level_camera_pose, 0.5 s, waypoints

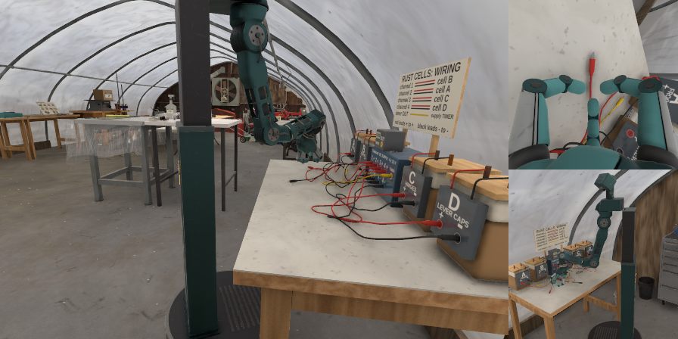R 295 270 1260, 35 78 51, 90 -44 6, 25, tips 0 -21 136, 17 10 137, -18 11 137. Base. Camera 327, 1 25 97, 100 -2 0
R574567565535578551590456506025t500500500i500500500m500500500 B500500500

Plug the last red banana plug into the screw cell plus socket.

R579567566526573564557435550026i500500499
